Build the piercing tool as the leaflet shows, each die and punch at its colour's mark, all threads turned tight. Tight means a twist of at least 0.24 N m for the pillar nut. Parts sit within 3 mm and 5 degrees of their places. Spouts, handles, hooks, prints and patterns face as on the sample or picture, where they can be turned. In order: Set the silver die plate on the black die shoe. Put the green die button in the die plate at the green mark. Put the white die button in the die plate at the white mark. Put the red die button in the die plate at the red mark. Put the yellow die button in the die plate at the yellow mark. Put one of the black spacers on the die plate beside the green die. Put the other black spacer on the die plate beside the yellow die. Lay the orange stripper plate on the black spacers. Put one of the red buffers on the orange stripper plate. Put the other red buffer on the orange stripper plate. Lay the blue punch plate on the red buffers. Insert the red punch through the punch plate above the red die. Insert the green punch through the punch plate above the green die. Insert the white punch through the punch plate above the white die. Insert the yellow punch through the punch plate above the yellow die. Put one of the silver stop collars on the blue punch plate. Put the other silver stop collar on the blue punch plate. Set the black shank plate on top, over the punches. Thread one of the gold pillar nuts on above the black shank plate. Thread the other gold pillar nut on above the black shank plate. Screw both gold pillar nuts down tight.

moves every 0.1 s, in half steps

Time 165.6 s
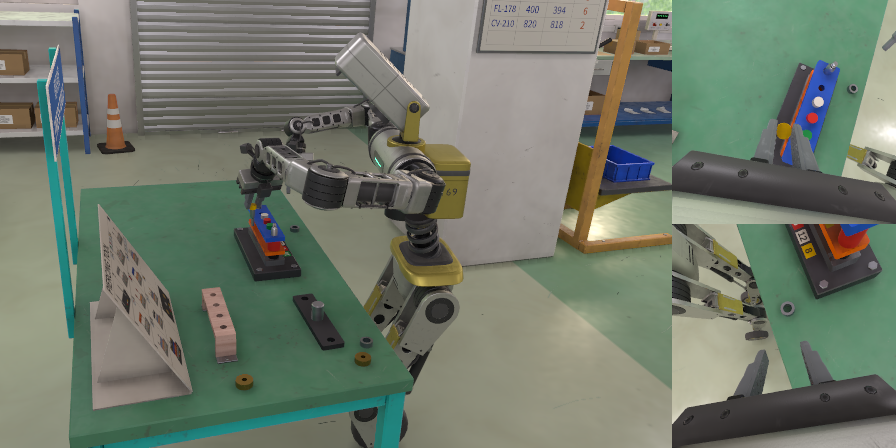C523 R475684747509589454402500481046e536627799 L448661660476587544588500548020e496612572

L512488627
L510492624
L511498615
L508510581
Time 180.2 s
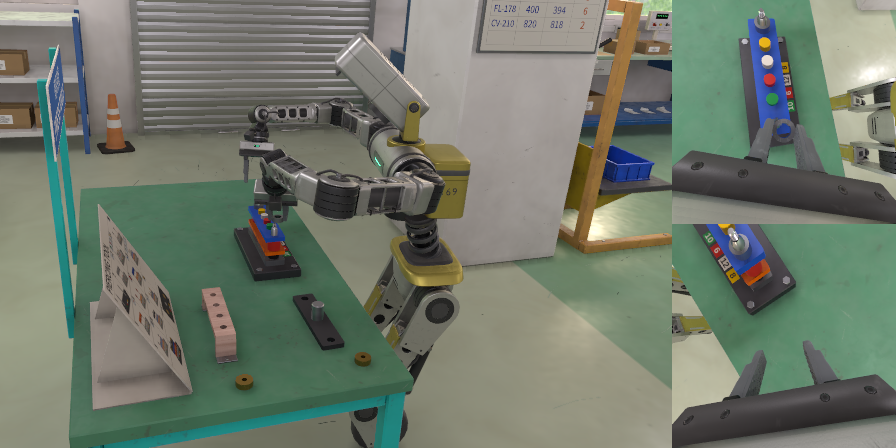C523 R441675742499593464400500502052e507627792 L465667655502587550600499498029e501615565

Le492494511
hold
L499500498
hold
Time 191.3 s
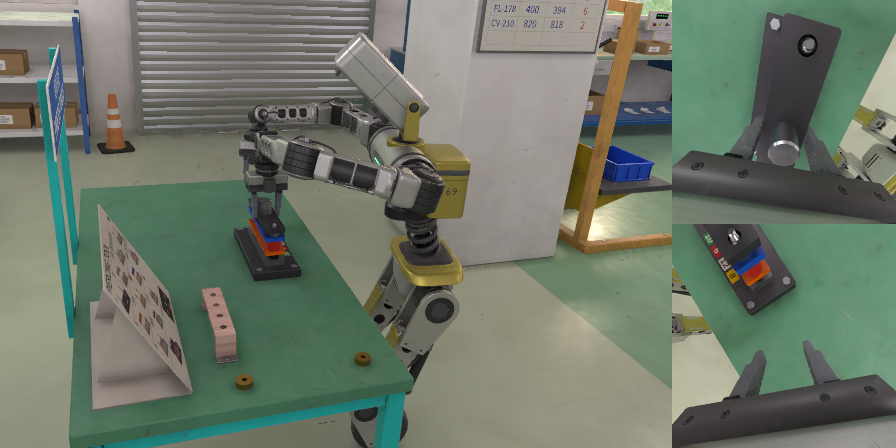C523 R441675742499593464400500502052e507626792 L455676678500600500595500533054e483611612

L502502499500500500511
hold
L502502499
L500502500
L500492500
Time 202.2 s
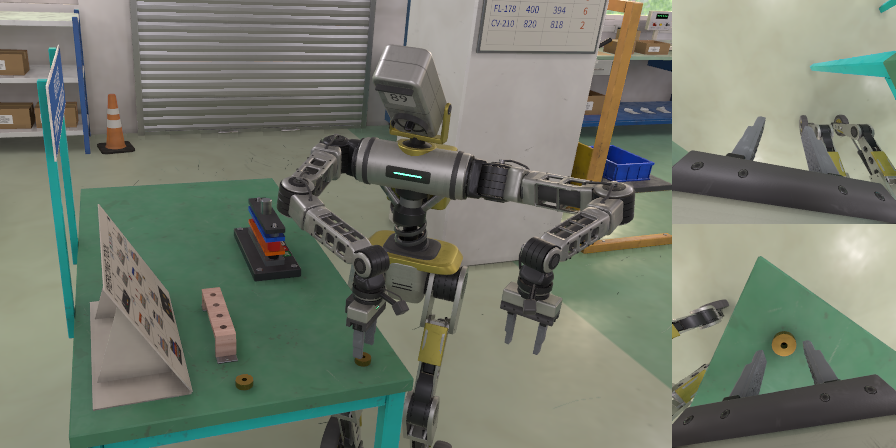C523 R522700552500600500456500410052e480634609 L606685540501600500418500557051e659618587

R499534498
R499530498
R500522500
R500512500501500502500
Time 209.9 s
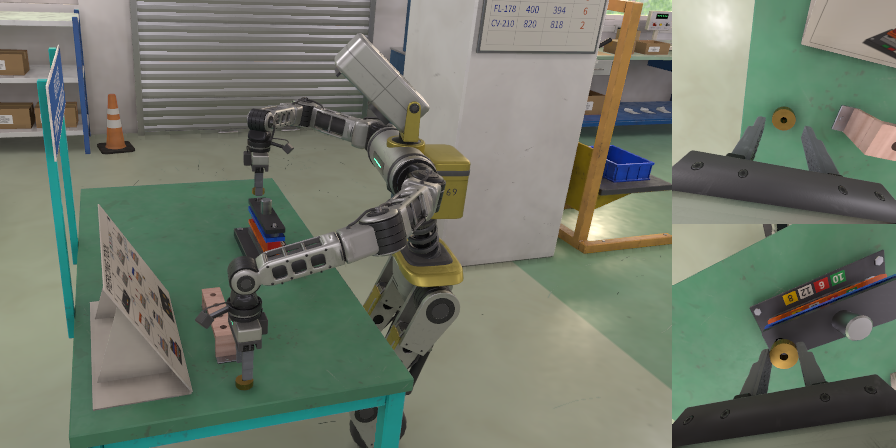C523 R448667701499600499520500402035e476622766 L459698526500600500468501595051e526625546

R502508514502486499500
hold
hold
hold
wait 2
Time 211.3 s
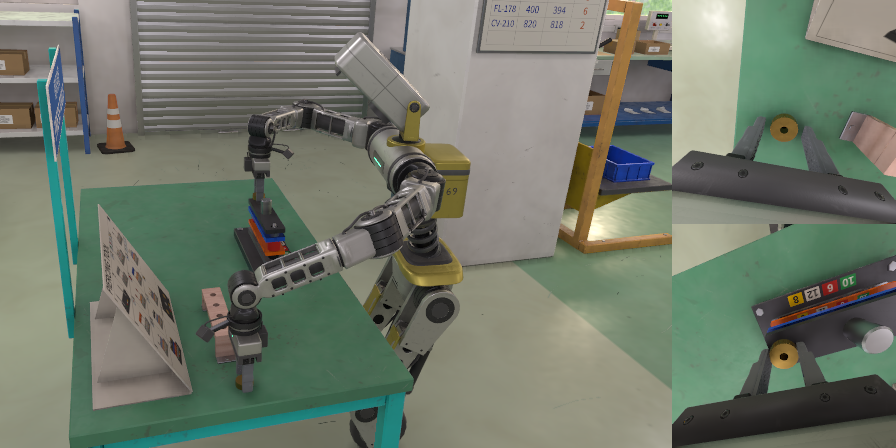C523 R448672701499600500523500403035e477623767 L459706526500600501468499595051e524627547

L501514502
hold
hold
L499498498500500500460
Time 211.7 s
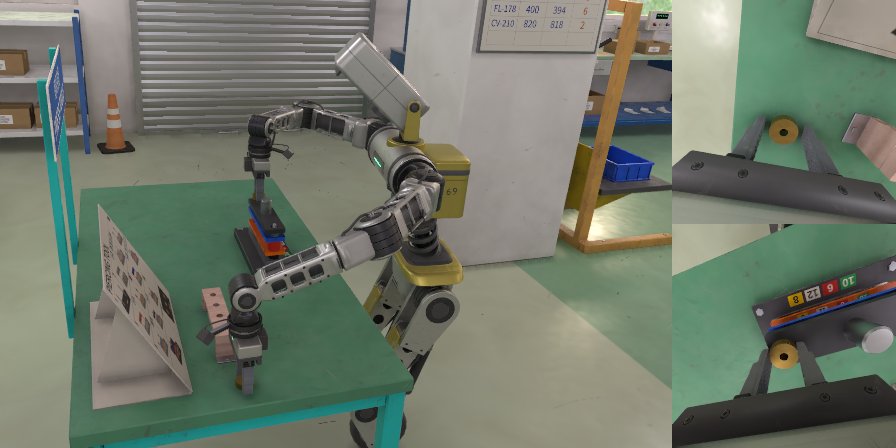C523 R448672701499600500523500403035e477623767 L460707526500600501468499595051e524627547

L499498498500500500460
L500500500500500500460
L500500500500500500490
L500500500500500500490
L500500500500500500490
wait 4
L499484503
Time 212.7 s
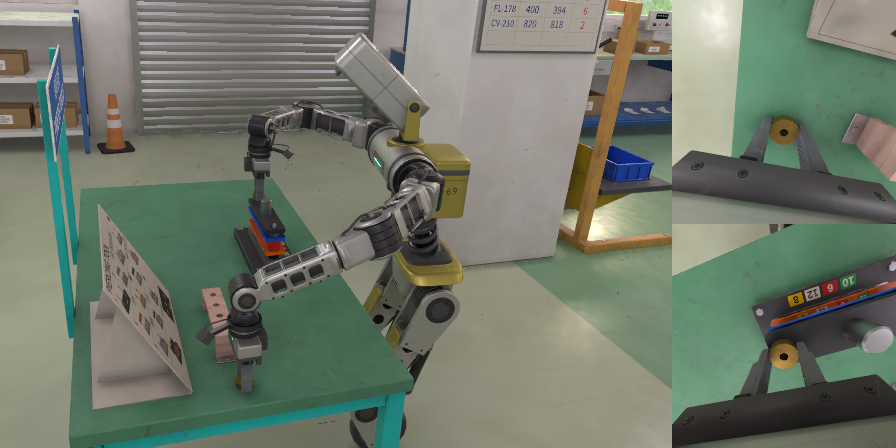C523 R448672701499600500523500403035e477623767 L460707526500600501468499595035e524627547

L500464509500498500500
L500438533500492500500
L503426563500486500500
L503430590500482500500
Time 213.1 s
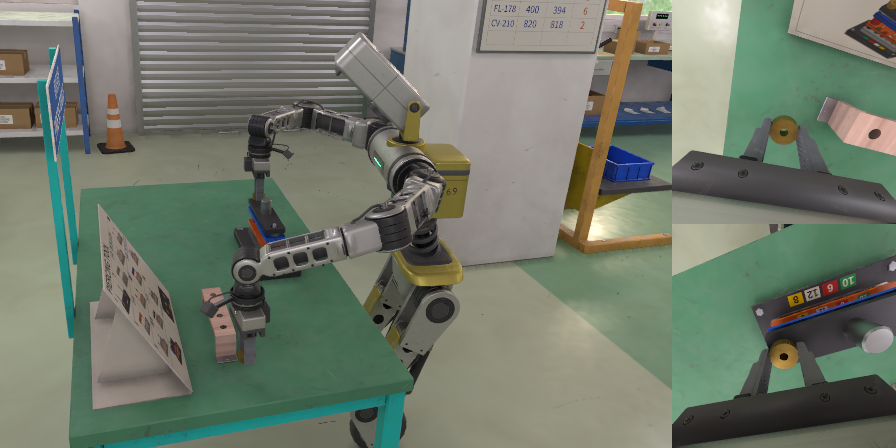C523 R448672701499600500523500403035e477623767 L460695533499600500463499593035e529622545

L503446607500478500500
L503462618499474498500
L505470622501474497500
L503474623502474499500e483478510
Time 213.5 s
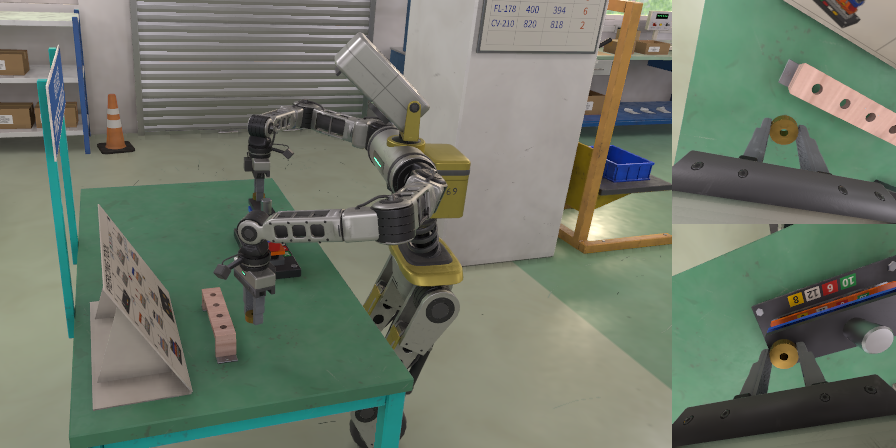C523 R448672701499600500523500403035e477623767 L460686557500600500447500585035e530618545

L503474623502474499500
L503474623502472499500
L503474623502472499500
L503474623500474500500
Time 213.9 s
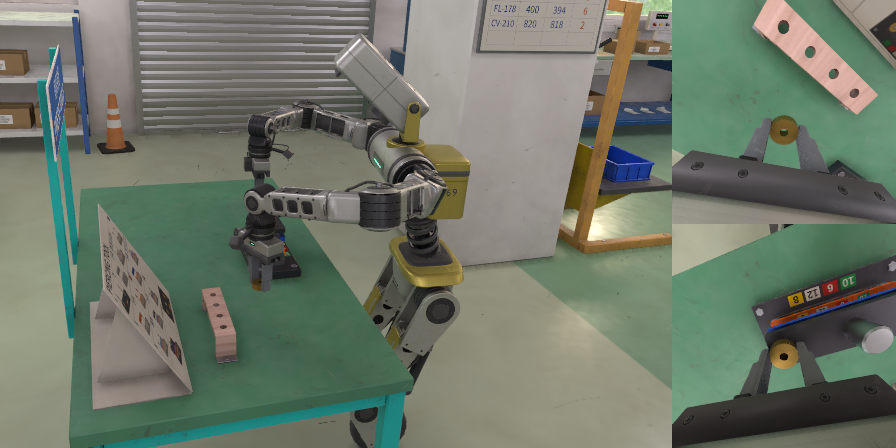C523 R448672701499600500523500403035e477624767 L461680587500600500430500571035e523613549

L503474623500474500500e446468539
L503474623500472500500e443464547
L505474622502472499500e441468553
L503474623503474501500e441468562
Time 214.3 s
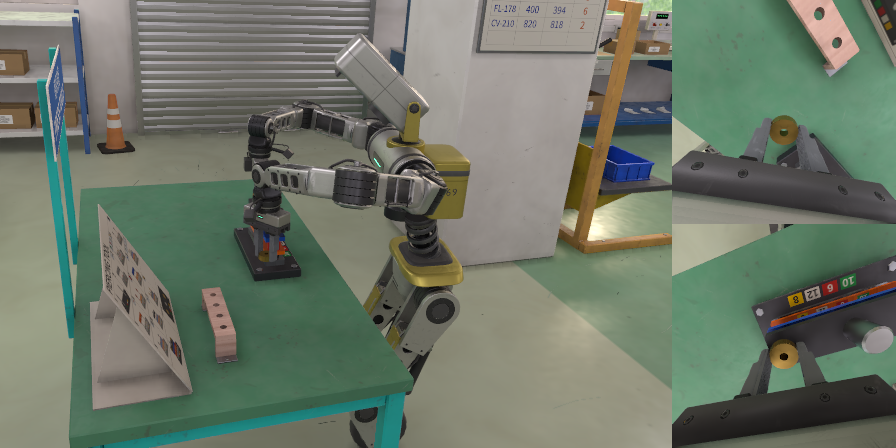C523 R448672701499600500523500403035e477624767 L462674613500600500417500556035e511606559

L502476621501474502500
L504476620500474500500
L502474621502474499500
L503476618502474499500
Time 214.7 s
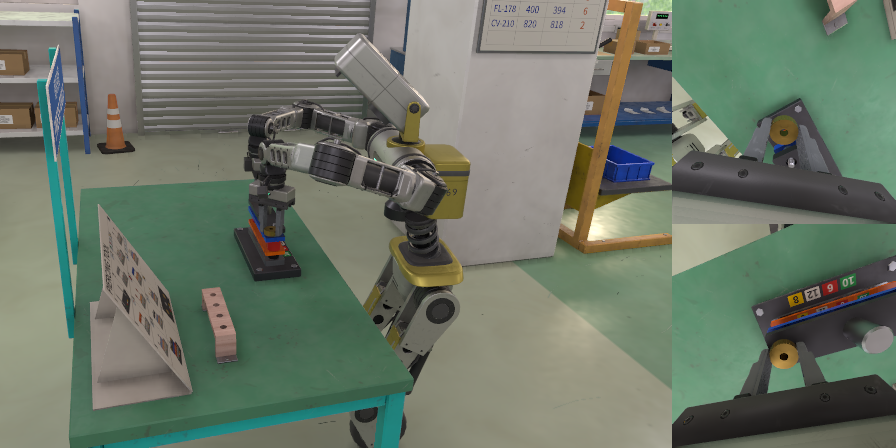C523 R448672701499600500523500403035e477624767 L463669640500600500408500539035e499600576

L503482609500476500500
L503492581501482502500
L502500550503488501500
L500500522
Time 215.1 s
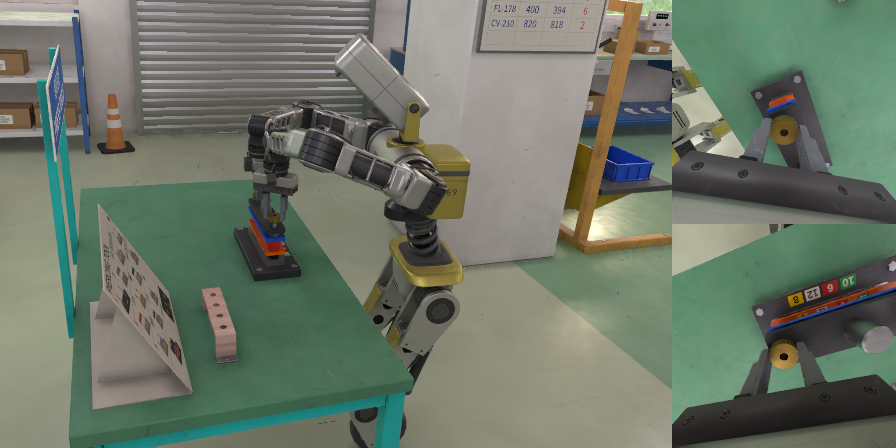C523 R448672701499600500523500403035e477624767 L464668654499600500404499528035e492597590

hold
hold
hold
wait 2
L500510500497500499500
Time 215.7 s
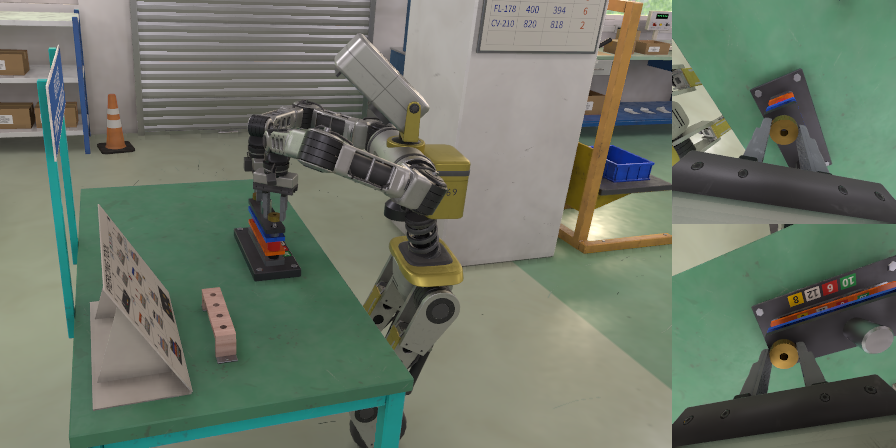C523 R448672701499600500523500403035e477624767 L463668655499600501404499528035e492598590

L500518500
L500520500
L501514497
L502508499
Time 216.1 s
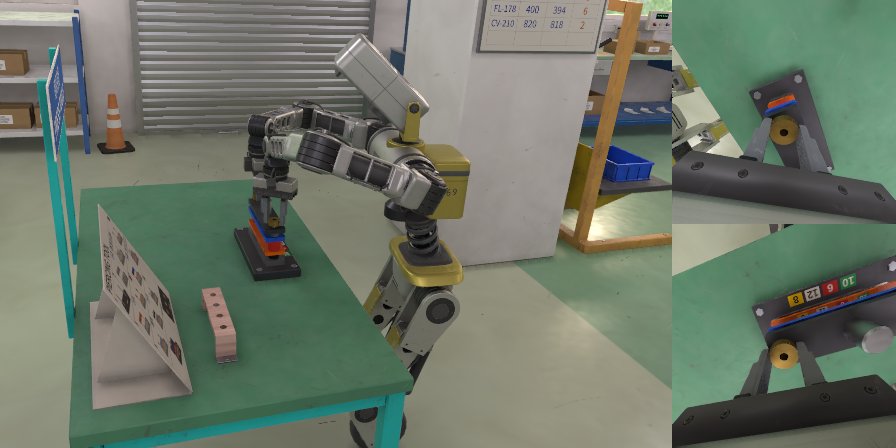C523 R448672701499600500523500403035e477624767 L463672655500600500404500528035e491599591

L500504500499500498500
hold
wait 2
R500500500499546498500e501496502 L500502500499546498500
R500500500499592498500 L500502500499594498500
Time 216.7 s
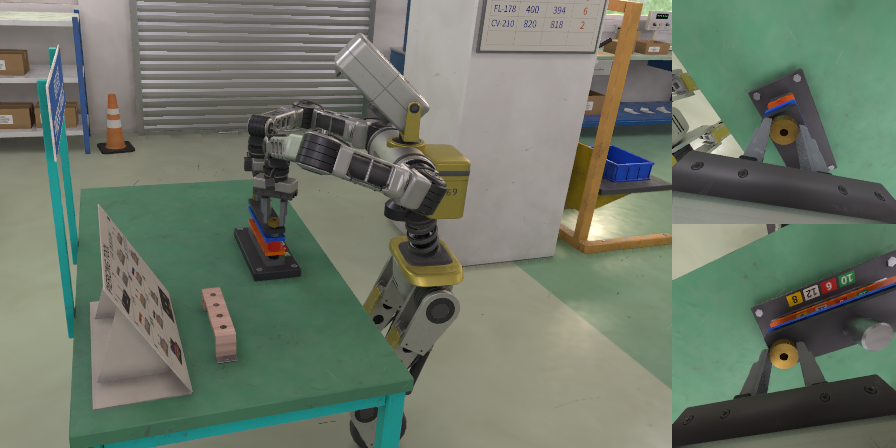C523 R448672701499600500520500402035e477623767 L463672655500600500405500531035e491600591

R500500500500612500500 L500500500497612499500
R500500500498614501500e502490499 L500500500497614499500
R500500500498614501500 L500500500497614499500e497518495
R500500500500614500500 L500500500497614499500
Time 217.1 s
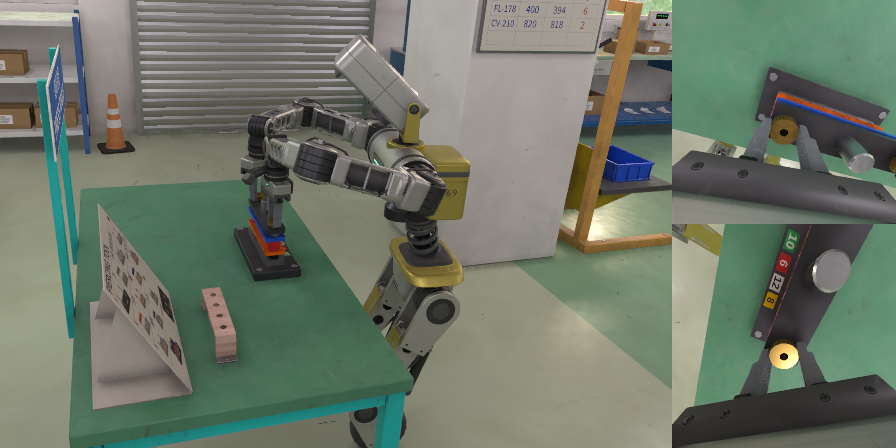C523 R448672701500600500434500425035e477622767 L463672655500600500468500595035e490605589

R500500500500614500500 L500500500498614501500
R499500498498614501500 L500500500498614501500
R499500498500614500500 L500500500498614501500
R499500498500614500500 L500500500498614501500e498510496
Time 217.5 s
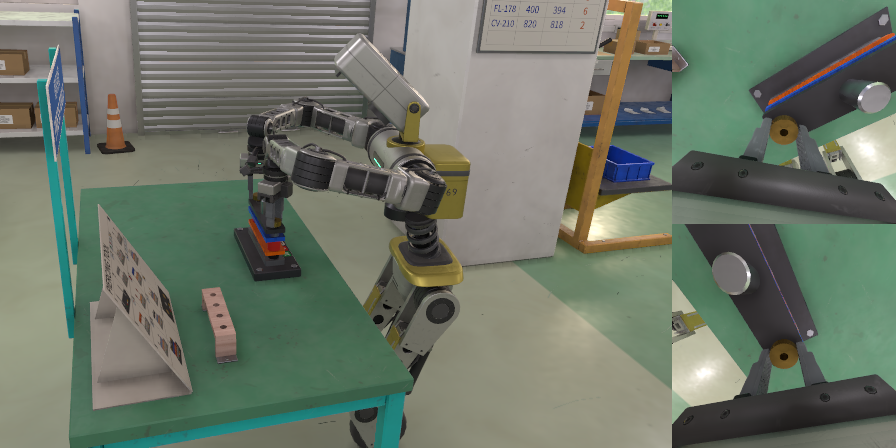C523 R448672701500600501400500500035e477621767 L463672655500600500550500587035e489609588

R500500500501614502500 L500500500498614501500
R500500500501614502500 L500500500498614501500
R498500501501614502500 L500500500501614502500
R498500501501614502500 L502500499501614502500
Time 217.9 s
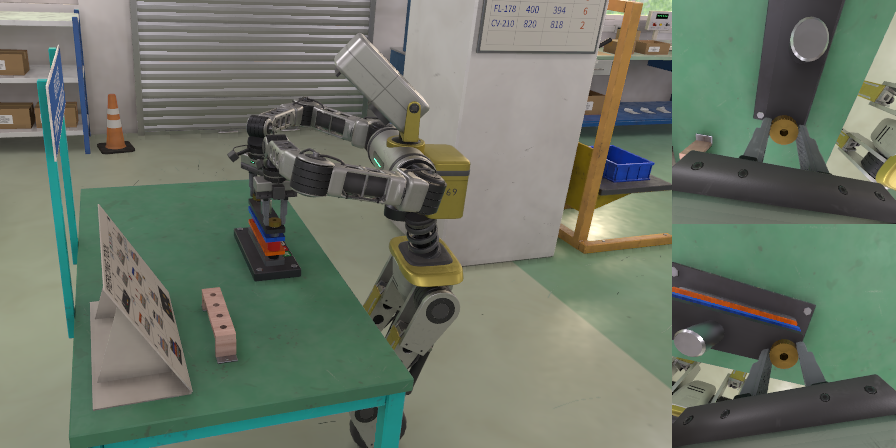C523 R448672701501600500433500575035e477621767 L463672655500600501598500521035e488612587

R498500501501614502500e502488499 L502500499501614502500
R498500501500614500500 L502500499501614502500e499508498
R498500501500614500500 L502500499501614502500
R498500501503614501500 L502500499501614502500
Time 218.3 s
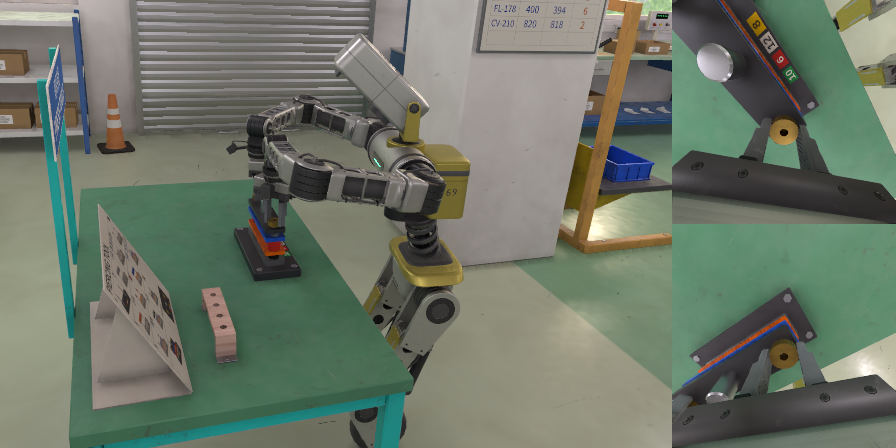C523 R448672701501600500511500599035e477619767 L463672655501600500580500441035e488614587

R498500501502614499500 L501500497501614502500
R498500501500614500500 L499500498502614499500
R498500501502614499500 L499500498502614499500
R498500501502614499500 L499500498502614499500e501504497
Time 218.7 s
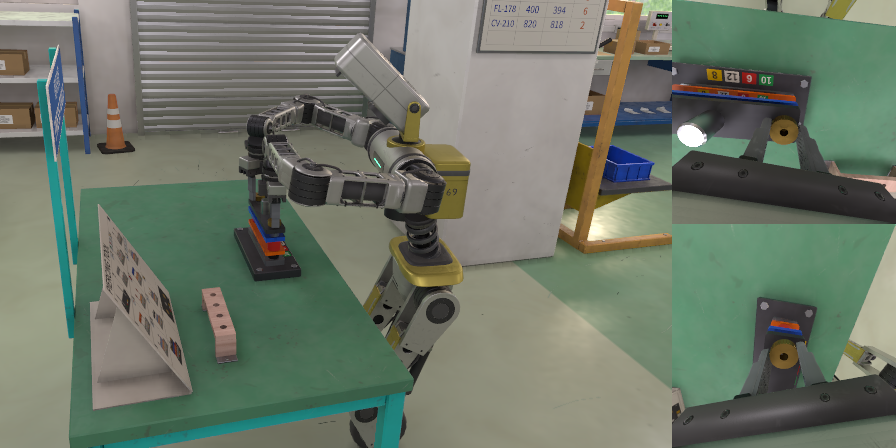C523 R448672701500600499582500558035e477619767 L464672655501600500509500400035e487617587

R498500501502614499500 L499500498502614499500
R500500500500606500500 L499500498502606499500
R500500500500568500500 L499500498502566499500
L499500498502524499500
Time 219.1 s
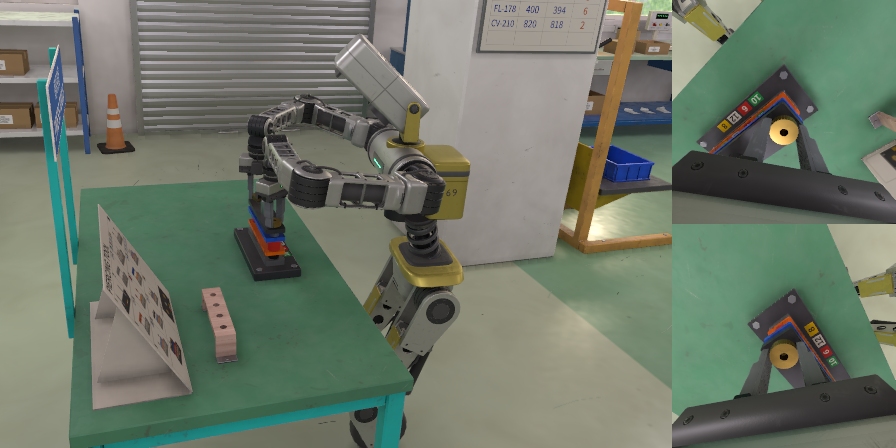C523 R448672701500600499600500491035e478619768 L464672655501600499442500418035e487618587

hold
hold
R498500501502500499510 L499502498502500499510
hold
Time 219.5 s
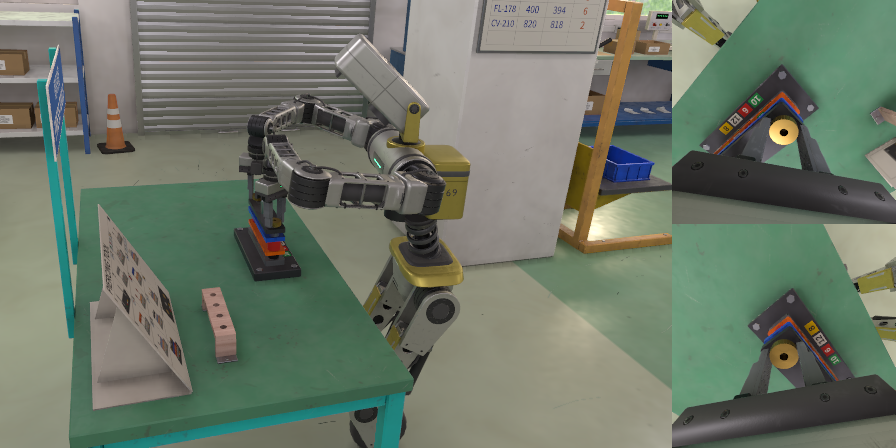C523 R448672701500600499599500489038e478619767 L463672655500600499441500420045e487618587

hold
L501500502
R502500499500492500500 L501500502500492500500
R502500499500454500500e500496500 L501500502500452500500
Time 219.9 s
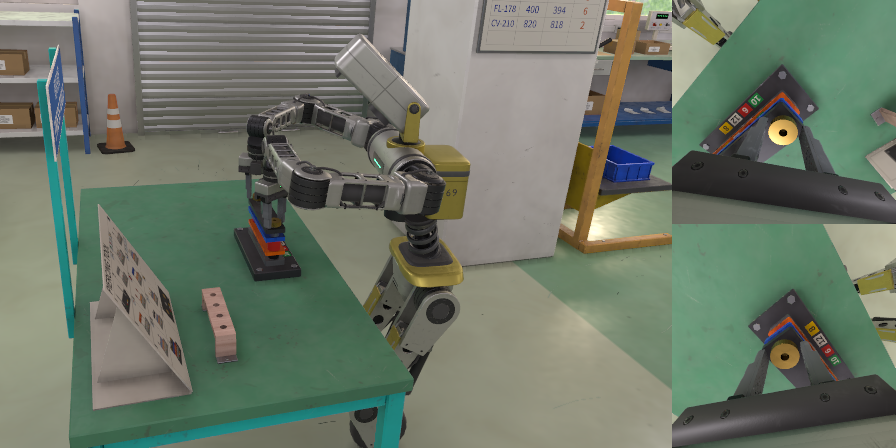C523 R448672701500600500600500491045e477619767 L463672655501600500442501418045e487619587

R500500500499414498500 L500500500500412500500
R500500500499392498500 L500500500500392500500
R500500500500388500500 L500500500500388500500
R500500500500388500500 L500498500500388500500
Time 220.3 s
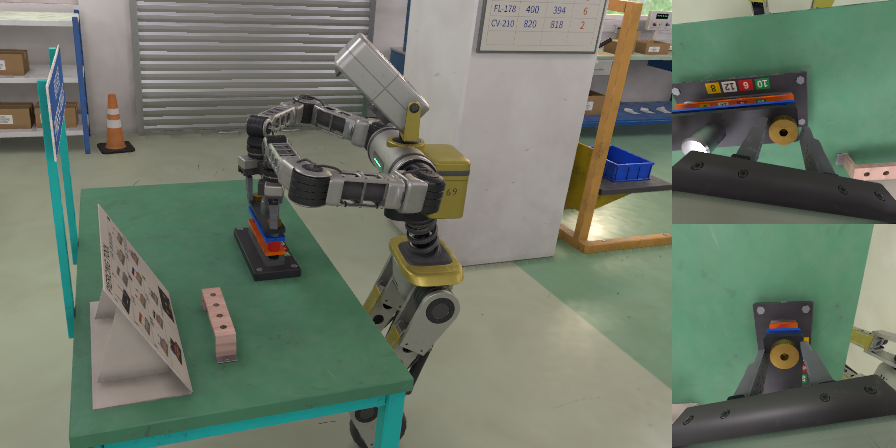C523 R448672701501600500581499559045e477619767 L463672655501600500511500401045e487617587

R500500500500388500500e500500500 L500500500500388500500
R500500500498388501500 L500500500500388500500e504484498
R500500500498388501500 L500500500500388500500
R501500502500388500500 L500498500500390500500
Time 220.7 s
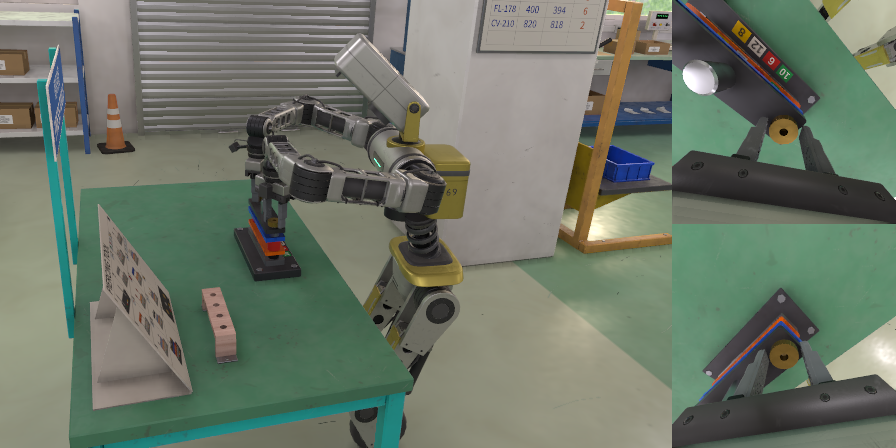C523 R448672701501600500511500599045e477620767 L463672655500600501581500441045e488614587

R500500500500388500500 L500500500500390500500
R500500500500388500500 L500500500500388500500
R500500500500388500500e500500500 L500500500500388500500e504482503
R500500500500388500500 L500500500500388500500
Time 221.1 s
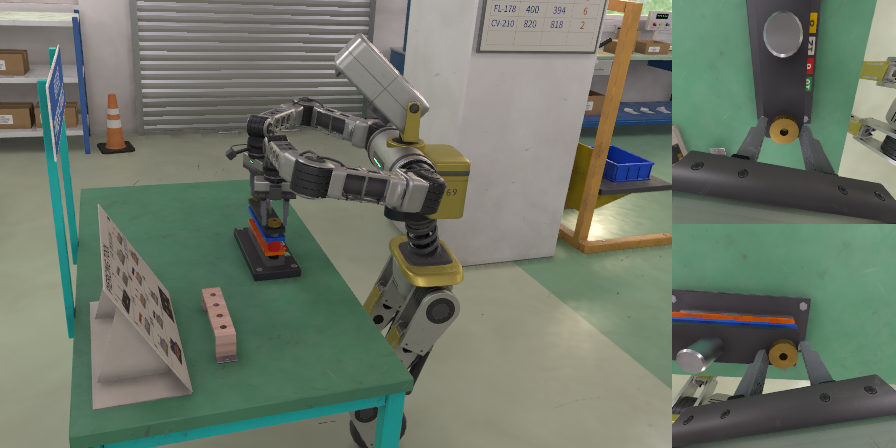C523 R448672702500600501434500575045e477621767 L463672655500600500598500520045e488612587

R500500500500388500500 L500500500500388500500
R500500500500388500500 L500500500500388500500
R500500500498390501500 L500500500500388500500
R500500500498390501500e501500502 L500500500500388500500
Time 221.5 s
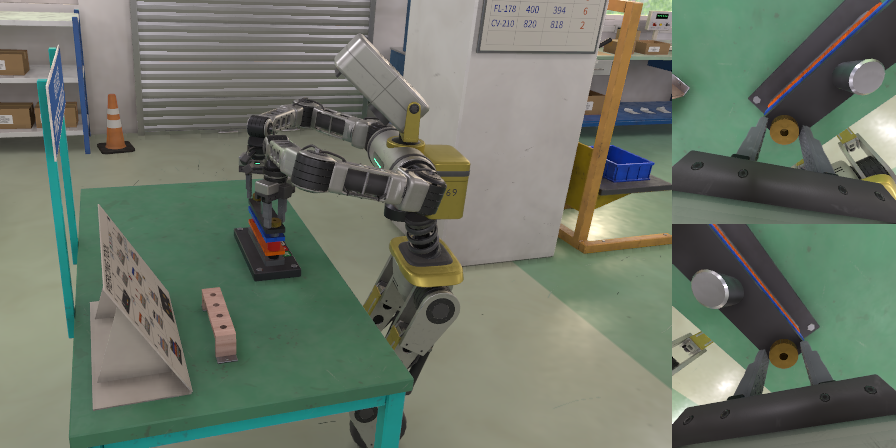C523 R448672701500600500400500502045e477622767 L463672655500600500552500586045e489609588

R500500500500388500500 L500500500500388500500
R500502500500388500500 L500500500500388500500
R500502500500388500500 L502502499500388500500
R498500501500388500500 L500498500500388500500
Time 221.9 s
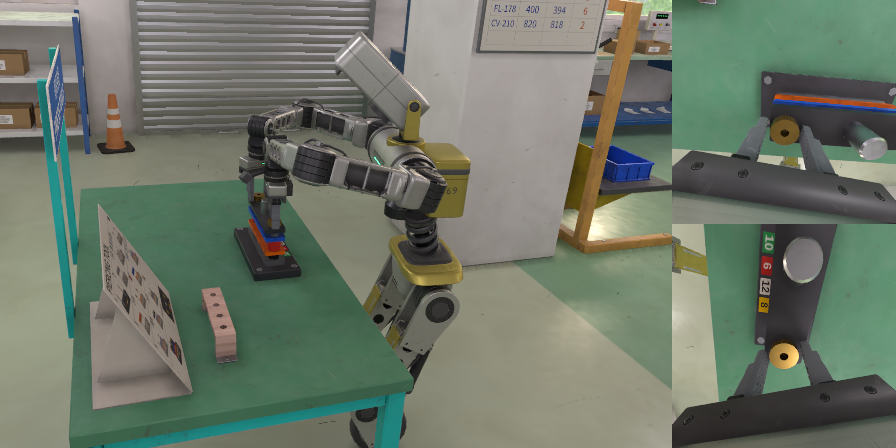C523 R448672702500600500431500428045e477623768 L463672655500600500472500596045e489605589

R500498500500388500500 L500500500500388500500e507476510
R500500500500388500500e499500498 L500500500500388500500
R500500500500388500500 L500500500500388500500
R500500500500388500500 L500500500500390500500
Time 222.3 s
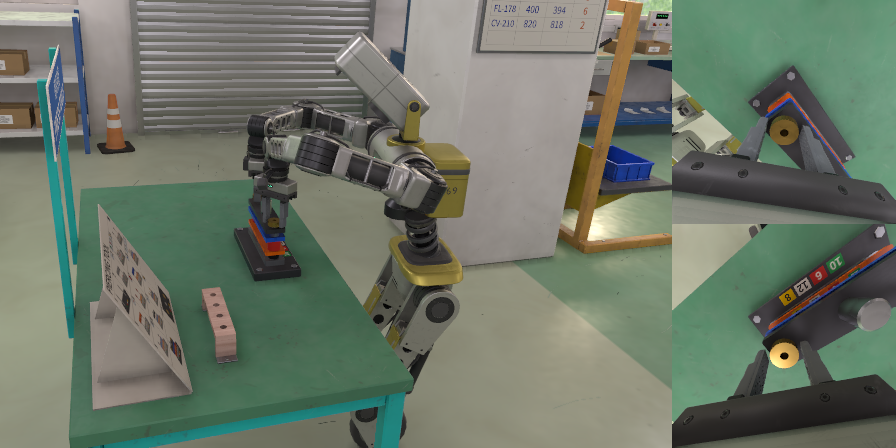C523 R448672702500600499507499400045e477623768 L463672655500600500410500544045e491600591

R500500500500396500500 L500500500499396498500
R500498500500434500500 L500498500500434500500
R500500500500476500484 L500500500500476500484
hold
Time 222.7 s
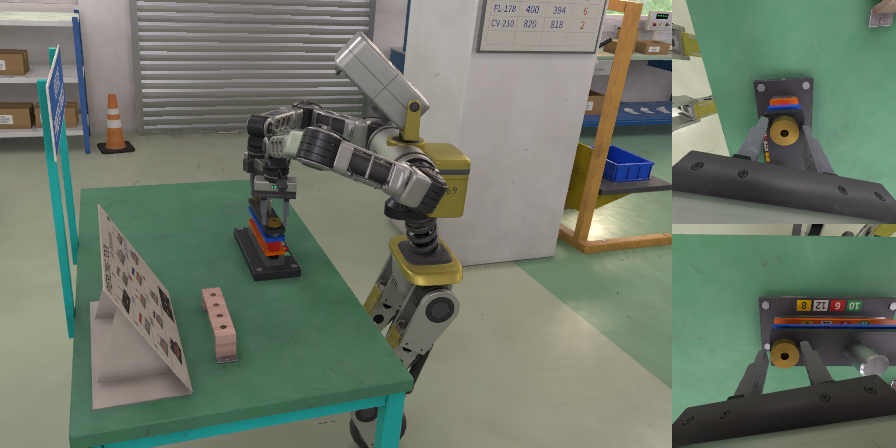C523 R448672702500600499554499416043e477624768 L463672655500600500400500495035e491597592

hold
hold
R500500500502508499500 L500500500500508500493
R500500500502546499493e499494498 L500500500500546500500
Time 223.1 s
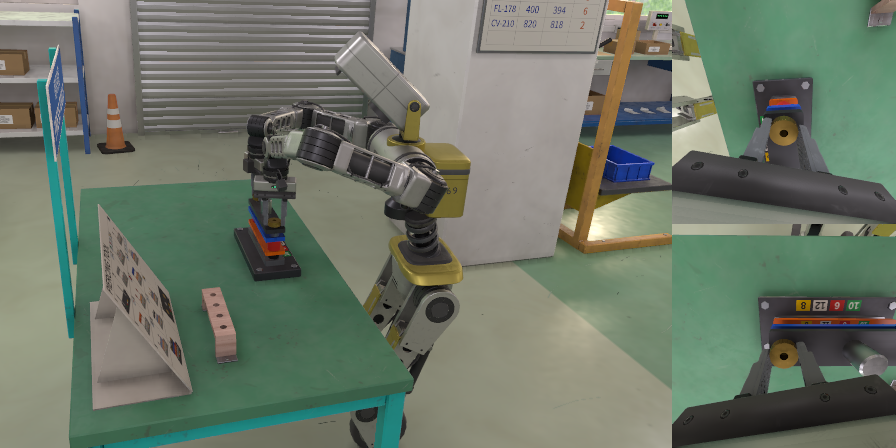C523 R448672701500600499552499415035e477624767 L463672655500600499400500497035e491597592

R498500501500588500504 L500500500500588500500
R498500501500608500500 L500500500500608500500
R498500501500612500500e502490499 L500500500500612500500
R498500501500612500500 L502500499500612500500e497520493
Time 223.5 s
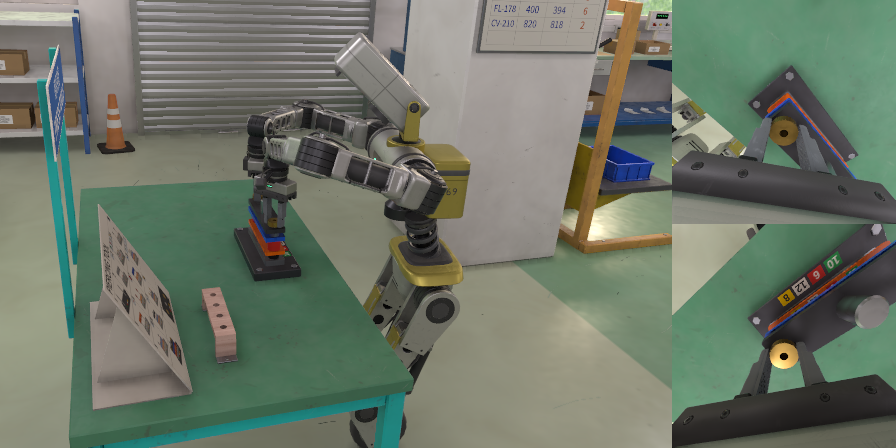C523 R448672701500600499482499402035e477623768 L463672655500600499423500564035e490602590

R498500501500612500500e500496500 L502500499500612500500
R498500501500612500500 L502500499500612500500
R498500501500614500500 L502500499500612500500
R498500501500614500500 L502500499500612500500
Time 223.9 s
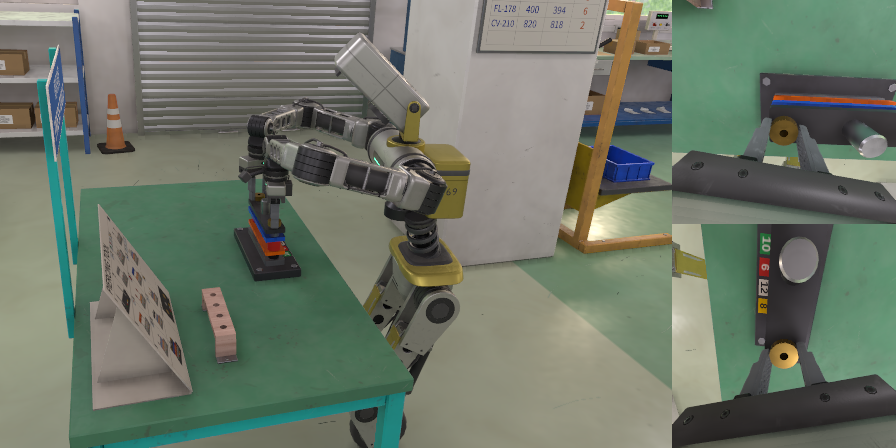C523 R448672701500600499415499447035e477622768 L463672655499600500496500600035e489606589

R498500501500612500500 L502500499500612500500
R498500501500612500500e498494496 L502500499500612500500
R498500501500612500500 L501500497500614500500
R498500501500612500500 L501500497500614500500
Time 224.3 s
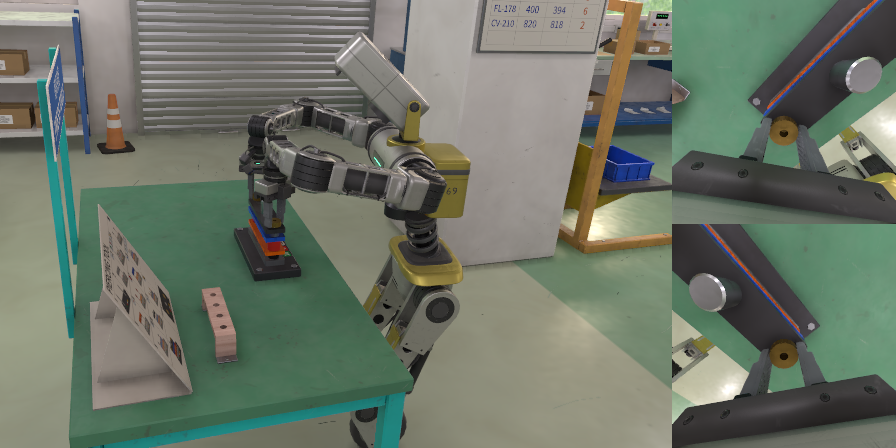C523 R448672701499600500404499527035e477622767 L463672655499600500571500570035e488610588

R498500501500612500500 L501500497500612500500
R498500501500614500500e502490499 L501500497500612500500
R498500501500614500500 L501500497500612500500e502508495
R498500501500612500500 L501500497500612500500
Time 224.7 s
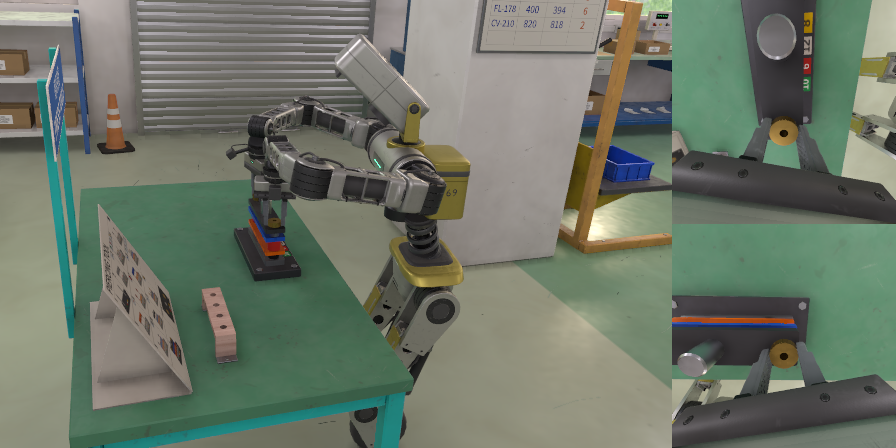C523 R448672701500600500455499589035e477620767 L463672655500600501600500494035e488613587

R498500501500612500500 L500500496500612500500
R498500501500612500500 L500500496500612500500
R498500501500612500500 L498500496498612501500
R498500501500614500500 L498500496498612501500
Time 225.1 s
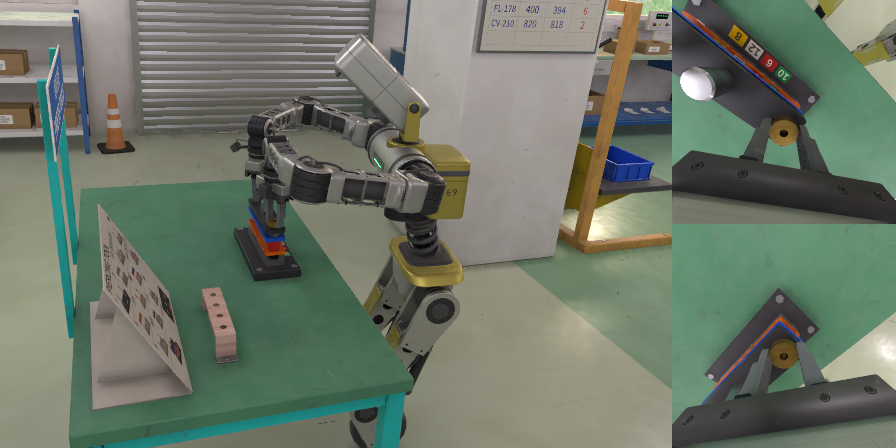C523 R448672701500600501535499594035e477620767 L464672655501600501563500422035e488616587

R498500501500614500500 L498500496500612500500
R498500501500612500500e503490501 L499500498500612500500
R498500501500612500500 L499500498501612502500e500500500
R498500501500612500500 L499500498501612502500
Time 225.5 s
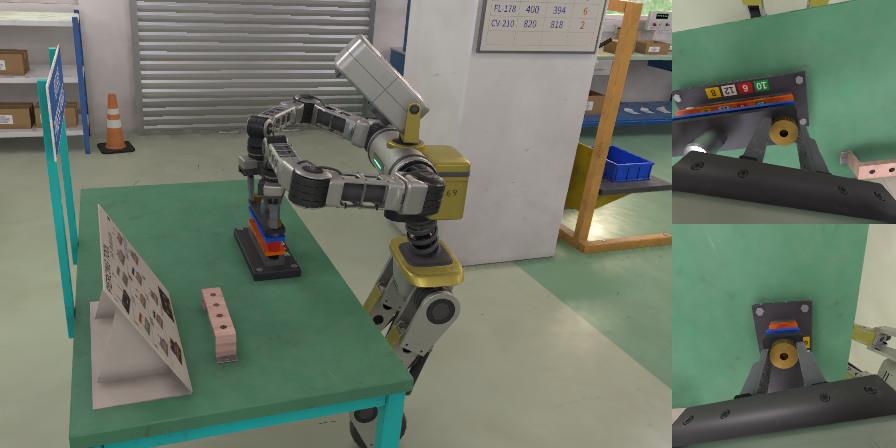C523 R448672701500600500589499546035e477618767 L464672655501600500496500400035e487618587

R498500501500604500500 L499500498501604502500
R498500501500566500500 L499500498500566500500
R498500501500526500500 L499500498500524500500
hold
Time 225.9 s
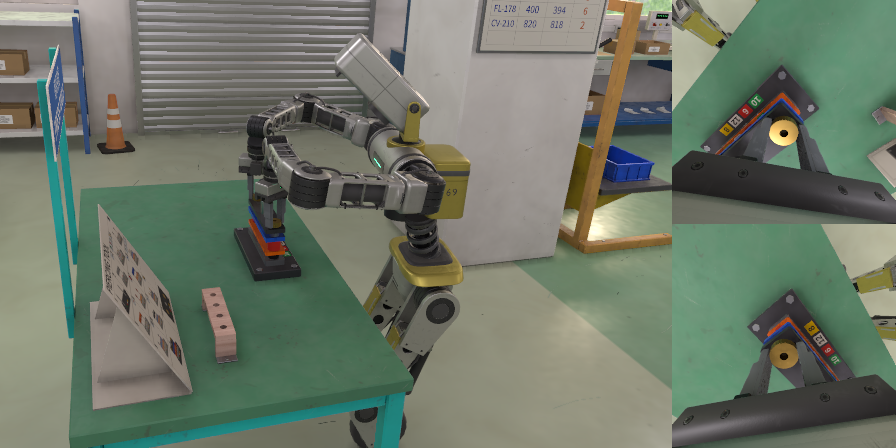C523 R448672701501600500599499487035e477618767 L464672655501600500440500420035e487619587

L500500500500500500500
hold
hold
R498500501500498500510 L500500500500500500510
hold
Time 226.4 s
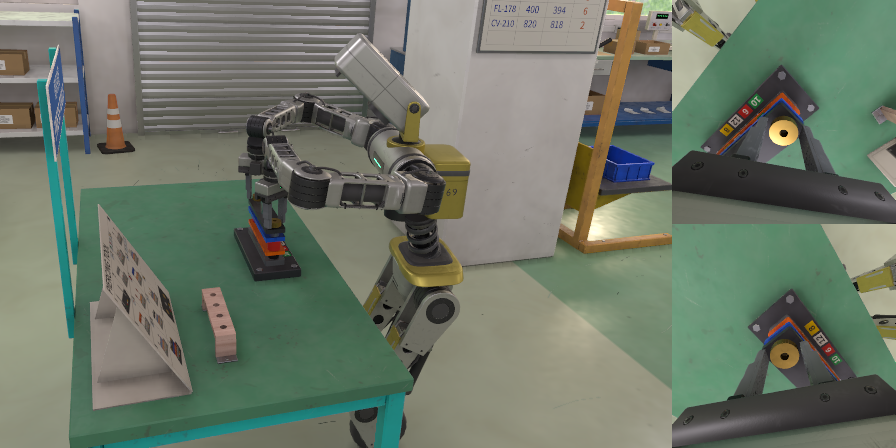C523 R448672701501600500599499487045e477618767 L464672655501600500439500421045e487619587

hold
hold
R502500499500476500500 L500500500500474500500
R502500499500432500500 L498500501500430500500
R500500500500400500500 L498500501500400500500
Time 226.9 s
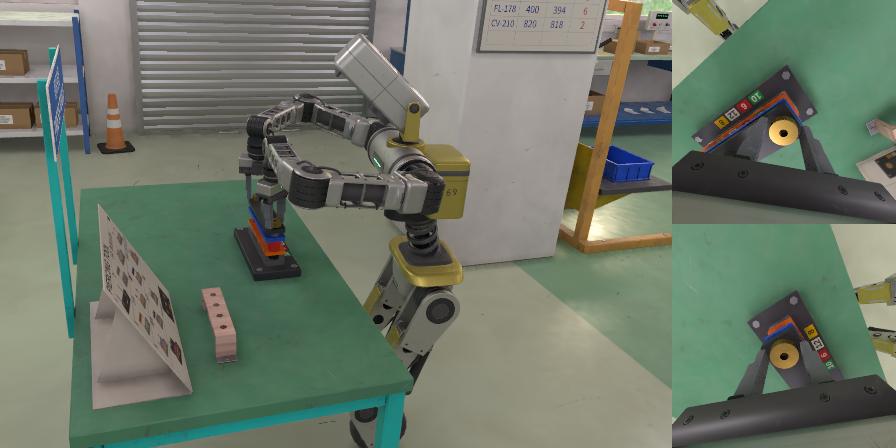C523 R448672701501600500600499510045e477618767 L464672655501600500460500409045e487618587

R500500500500388500500 L500500500500390500500
R500500500498388501500 L500500500500388500500
R500500500500388500500 L500500500500388500500
R500500500500388500500e500500500 L500500500500388500500e504484498
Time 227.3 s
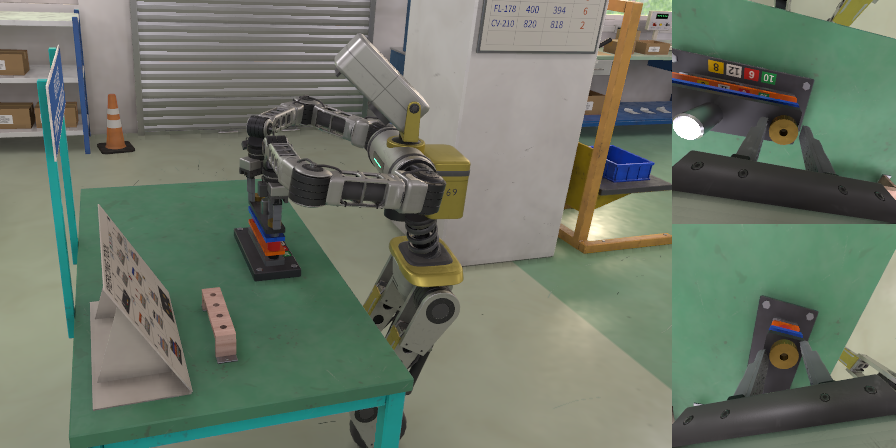C523 R448672702500600500560500580045e477620767 L463672655501600500539500408045e487617587

R500500500500388500500 L500500500500388500500
R500500500500388500500 L500498500500388500500
R500500500500388500500 L500500500501388502500
R500500500500388500500 L500500500501388502500
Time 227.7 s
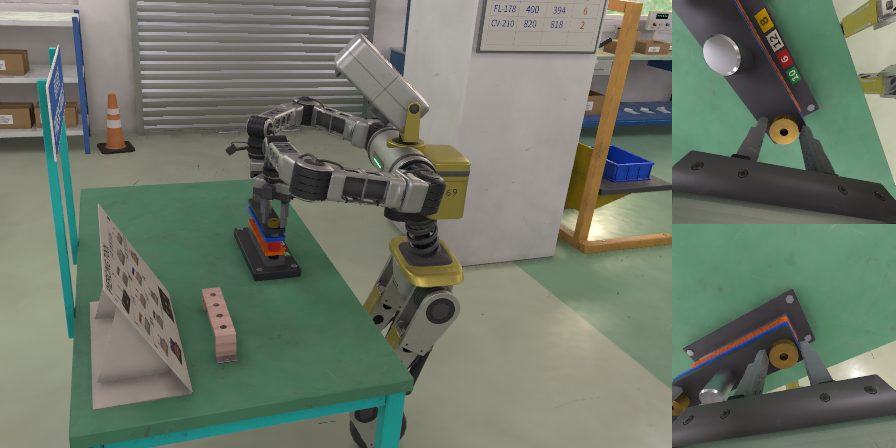C523 R448672701500600501482499598045e477621767 L463672655500600501594501467045e488614587

R500500500500388500500e501500502 L500500500500388500500
R500500500500386500500 L500500500500388500500
R500500500500386500500 L500500500500386500500e504480503
R500500500500388500500 L500500500500388500500
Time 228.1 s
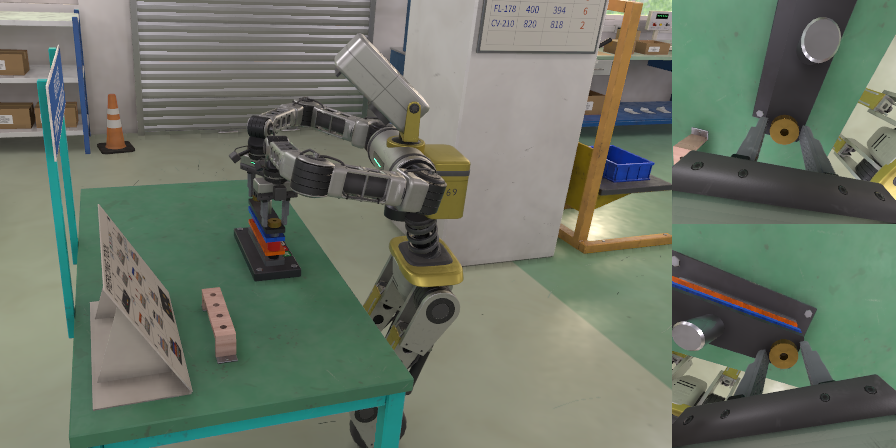C523 R448672701500600501420499561045e477621767 L463672655499600500592501538045e489611587

R500500500500388500500 L500500500500388500500
R500500500500388500500 L500500500500388500500
R500500500500388500500e500500500 L500500500500388500500
R500500500500388500500 L500500500500388500500
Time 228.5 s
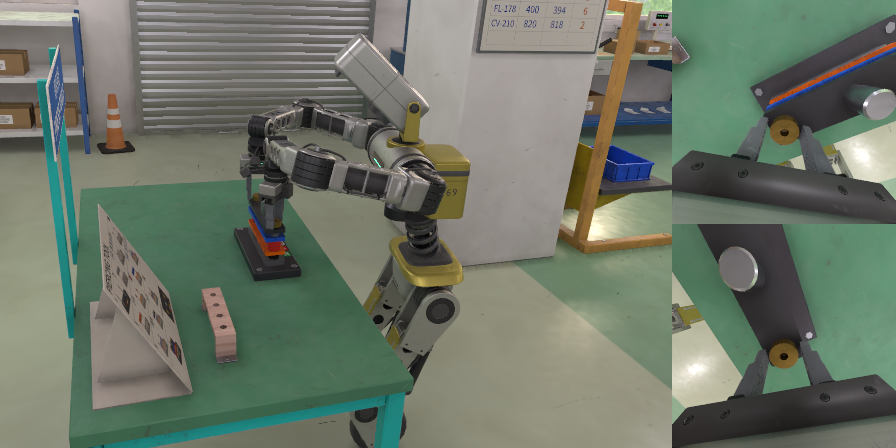C523 R448672701499600500404499472045e477622767 L463672655499600499524501597045e489608588

R500500500500388500500 L500500500500388500500
R500502500500388500500 L499500498500388500500
R498500501500388500500 L500498500500388500500e507478505
R500500500500388500500e499500498 L500500500500388500500
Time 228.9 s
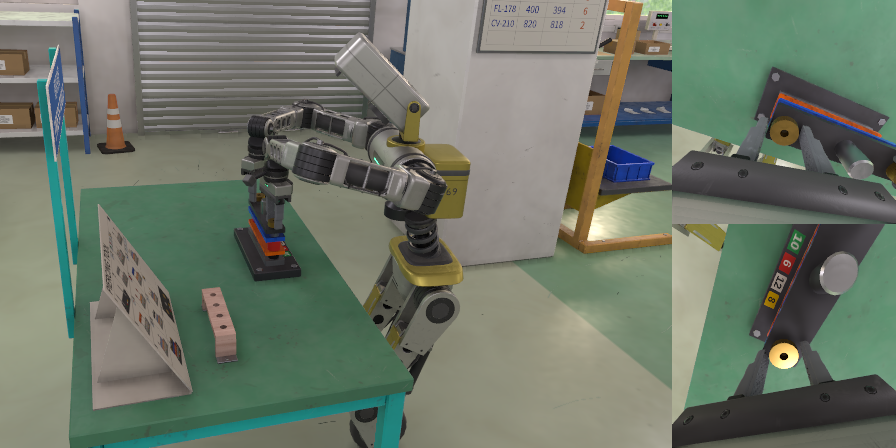C523 R448672701499600500456499410045e477624768 L463672655500600499444501583045e490604589

R500500500500388500500 L500500500500388500500
R500500500500388500500 L500500500500388500500
R500500500502388499500 L500500500500388500500
R500500500500412500500 L500500500500412500500
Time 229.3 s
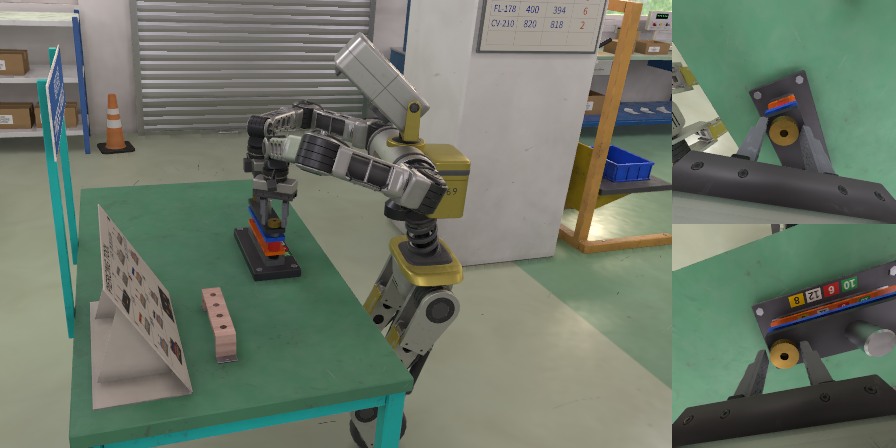C523 R448672701500600500536500407045e477624767 L463672655501600499401501515045e491599591

R500500500500456500500 L500500500500456500500
R500500500500488500484 L502500499500488500484
hold
L500500500
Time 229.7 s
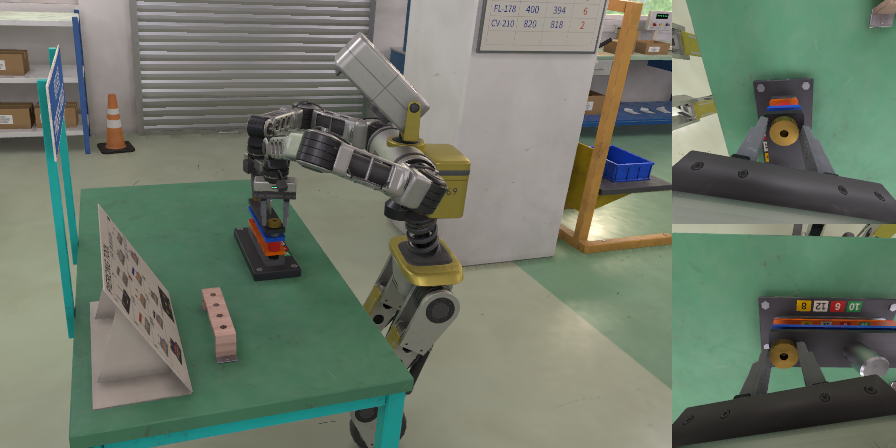C523 R448672701500600499554499416036e477625767 L464672655500600500400500495045e491598591

hold
R500500500500502500492
hold
hold
